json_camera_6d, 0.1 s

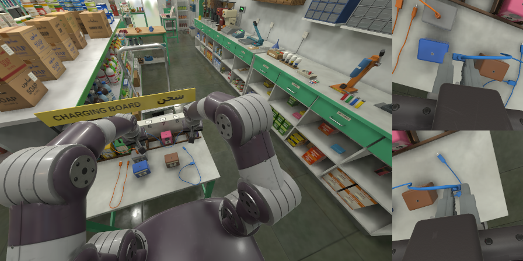R -22 16 716, -5 41 91, 99 -11 10, 12. L -282 68 664, -14 42 90, 90 -32 29, 16. Base. Camera 778, 0 -67 -74
{"right": {"position": [-0.022, 0.016, 0.716], "rotation": [-0.141, -0.905, 0.401, 0.989, -0.109, 0.101], "gripper": 0.012}, "left": {"position": [-0.282, 0.068, 0.664], "rotation": [-0.405, -0.850, 0.336, 0.904, -0.317, 0.288], "gripper": 0.016}, "base": [0.000, 0.000, 0.000]}

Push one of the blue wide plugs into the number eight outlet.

{"right": {"position": [-0.022, 0.016, 0.716], "rotation": [-0.141, -0.905, 0.401, 0.989, -0.110, 0.100], "gripper": 0.000}, "left": {"position": [-0.282, 0.068, 0.664], "rotation": [-0.406, -0.850, 0.336, 0.904, -0.318, 0.286], "gripper": 0.000}, "base": [0.004, -0.037, 0.000]}
